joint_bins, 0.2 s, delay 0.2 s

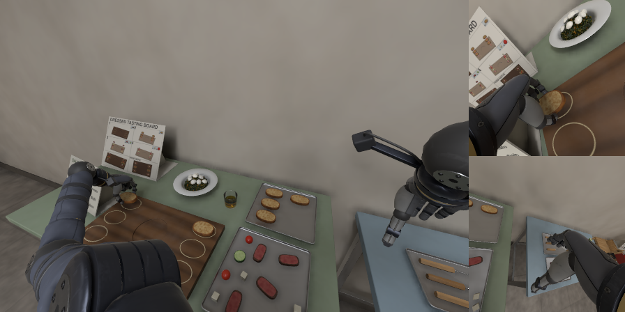R joints 106 10 -82 99 -110 97 -94, 505 58 328, 0 0 -100, 100 0 0, 96, tips 15 -12 123, 21 106 124, 4 106 125, -13 107 122, -28 104 102. L joints -36 49 82 60 68 -74 -46, 126 824 65, 0 0 -100, -87 -49 0, 31, tips 15 -15 124, 15 -78 125, 6 -45 64, -10 -43 57, -22 -41 52. Torso joints 733. Base. Camera 107 70 619, 54 67 -51, 78 -63 0

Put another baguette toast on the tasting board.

128 128 128 128 128 128 128 255 128 128 128 128 128 128 128 128 128 128 128 128 128 128 128 131 127 125 125 128 131 125 43 128 131 128 127 125 129 128 128 128 128 128 128 128 128 128 128 128 128 128
